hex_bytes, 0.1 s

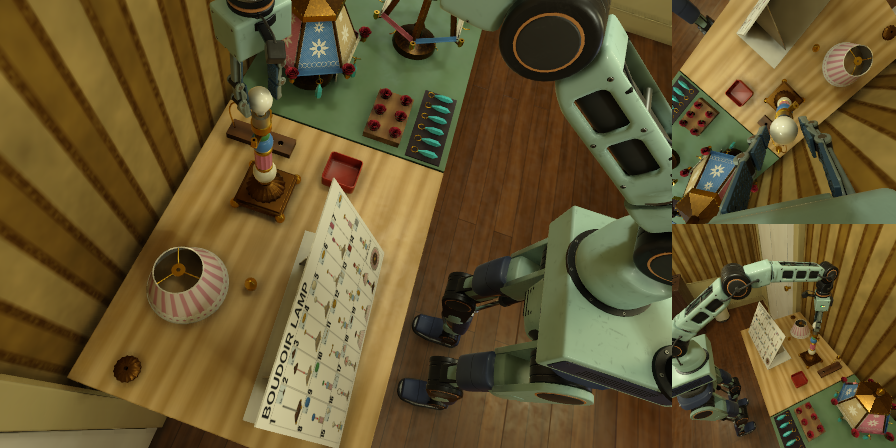R -68 586 509, 1 100 0, -74 1 -67, 53. Base. Camera 929, 10 90 42, 99 -11 0

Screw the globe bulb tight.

8008008008018017F9B39800800800
